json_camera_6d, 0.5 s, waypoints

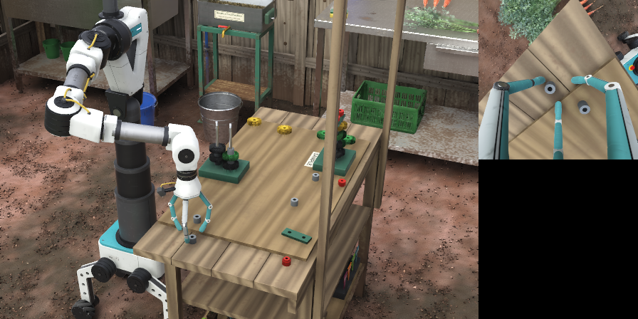R -153 223 2116, 0 86 51, 11 -51 86, 64, tips 0 -39 200, 33 19 199, -33 19 199. Base. Camera 1290, 0 -86 -51
{"arm": {"position": [-0.153, 0.223, 2.116], "rotation": [-0.994, -0.055, 0.094, 0.109, -0.505, 0.856], "gripper": 0.064, "thumb": [0.000, -0.039, 0.200], "index": [0.033, 0.019, 0.199], "middle": [-0.033, 0.019, 0.199]}, "base": [0.000, 0.000, 0.000]}

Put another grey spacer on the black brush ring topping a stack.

{"arm": {"position": [-0.148, 0.217, 2.090], "rotation": [-0.994, -0.055, 0.094, 0.109, -0.505, 0.856], "gripper": 0.065, "thumb": [0.000, -0.039, 0.200], "index": [0.033, 0.019, 0.199], "middle": [-0.033, 0.020, 0.199]}, "base": [0.000, 0.000, 0.000]}
